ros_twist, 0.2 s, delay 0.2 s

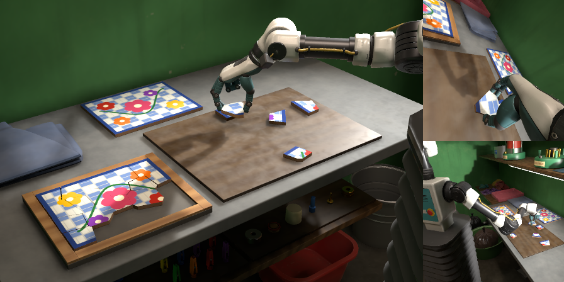R 464 -551 917, 4 -1 -100, 99 -13 4, 49, tips 15 14 124, 24 79 126, 6 77 125, -10 43 56, -22 42 51. Base. Camera 400 825 1599, 8 -87 -49, -100 -8 -1

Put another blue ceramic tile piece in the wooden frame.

twist: {linear: {x: 0.121, y: 0.269, z: 0.002}, angular: {x: 0.00, y: -0.08, z: 0.10}}
gripper: {position: 0.035}
thumb: {thumb_x: 0.000, thumb_y: 0.000, thumb_z: 0.000}
index: {index_x: 0.000, index_y: 0.000, index_z: 0.000}
middle: {middle_x: 0.000, middle_y: 0.000, middle_z: 0.000}
ring: {ring_x: 0.000, ring_y: 0.000, ring_z: 0.000}
little: {little_x: 0.000, little_y: 0.000, little_z: 0.000}
cmd_vel: {linear: {x: 0.000, y: 0.000}, angular: {z: 0.00}}
